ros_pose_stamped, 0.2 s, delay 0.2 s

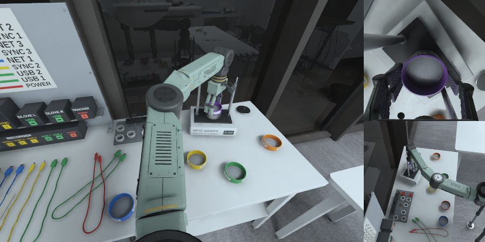R 825 -306 882, 0 0 -100, 61 -79 0, 81. Base. Head -12 42. Camera 238 -17 1355, 73 -15 -67, -21 -98 0
pose: {position: {x: 0.8253, y: -0.3055, z: 0.8815}, orientation: {x: -0.946, y: -0.323, z: 0.000, w: 0.001}}
gripper: {position: 0.0806}
base: {forward: 0.0000, left: 0.0000, turn_left: 0.000}
head: {pan: -0.210, tilt: 0.732}

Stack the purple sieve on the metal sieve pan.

pose: {position: {x: 0.8253, y: -0.3055, z: 0.8787}, orientation: {x: -0.946, y: -0.323, z: 0.000, w: 0.001}}
gripper: {position: 0.0938}
base: {forward: -0.0002, left: -0.0001, turn_left: 0.000}
